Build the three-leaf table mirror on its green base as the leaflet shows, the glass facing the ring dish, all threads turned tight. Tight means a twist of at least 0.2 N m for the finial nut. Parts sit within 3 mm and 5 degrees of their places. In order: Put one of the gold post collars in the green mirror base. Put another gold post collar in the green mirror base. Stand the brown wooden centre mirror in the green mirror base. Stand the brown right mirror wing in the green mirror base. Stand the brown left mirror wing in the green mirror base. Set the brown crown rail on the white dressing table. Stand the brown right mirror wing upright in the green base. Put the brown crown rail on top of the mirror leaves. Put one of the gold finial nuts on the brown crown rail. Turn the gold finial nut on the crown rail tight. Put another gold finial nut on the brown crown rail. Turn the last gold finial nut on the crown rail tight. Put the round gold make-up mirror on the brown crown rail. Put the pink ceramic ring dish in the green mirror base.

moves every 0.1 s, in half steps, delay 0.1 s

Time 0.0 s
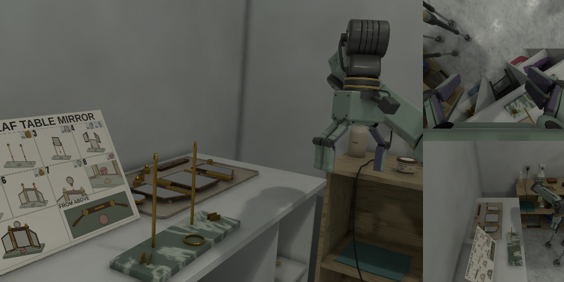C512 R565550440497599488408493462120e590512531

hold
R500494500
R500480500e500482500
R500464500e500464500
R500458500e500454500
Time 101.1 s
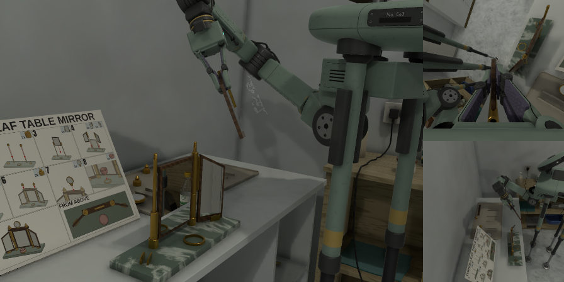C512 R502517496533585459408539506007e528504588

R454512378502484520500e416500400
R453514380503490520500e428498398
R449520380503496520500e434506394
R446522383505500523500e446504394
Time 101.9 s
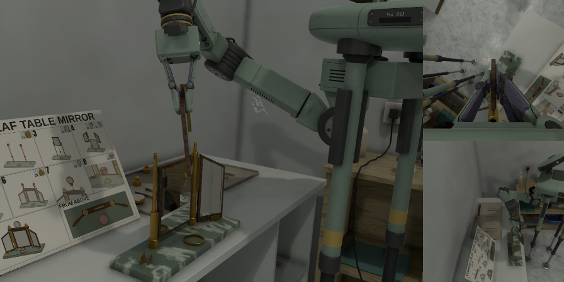C512 R480527449509595470401511502007e505505544

R447528439509514518500
R461520461505512515500e495502454
R477510481e495508477
R489504496e496506492
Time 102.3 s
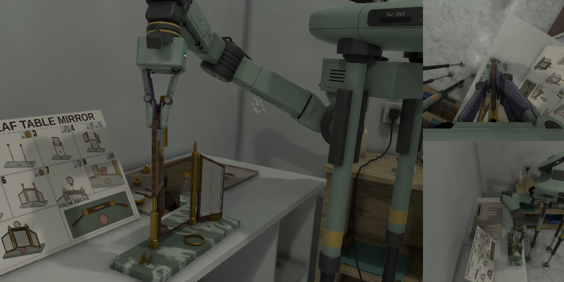C512 R472531438498597474400500509007e504505533

hold
hold
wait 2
R493504508502500501500
R489510513
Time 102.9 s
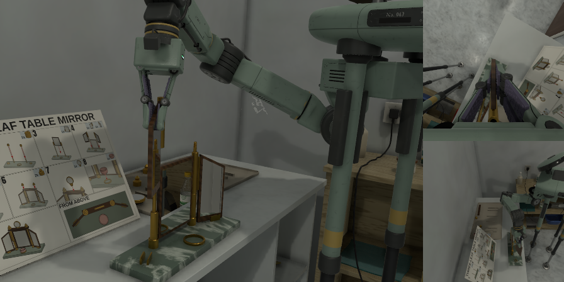C512 R472531439498596474400500510007e503505533

R488514517501500498500
R488516517501500498500
R492514510
R497510503
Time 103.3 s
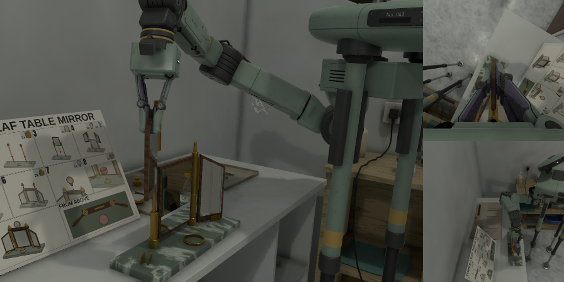C512 R469534442498597475400501510007e503507536

R497510501501500498500
R495510502500500494500
R494512500499500491500
R494512500499500491500
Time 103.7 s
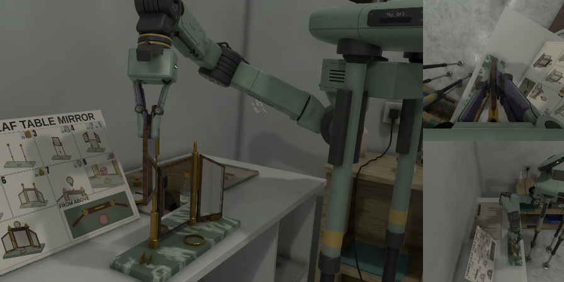C512 R468536442501597474401504510007e502509535

R496510501
R499510502
R501510503501500504500
R504510501501500509500
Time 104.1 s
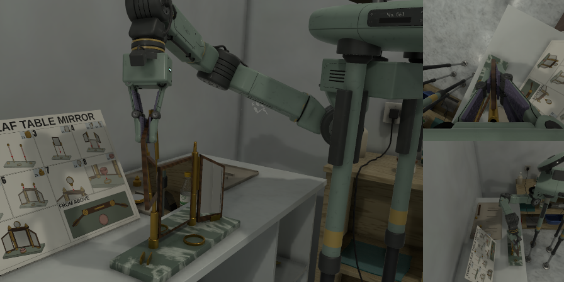C512 R468539442504596474401507510007e501510536

R504506499501500509500
R504504499502500507500
R502502501501500504500
R502500501
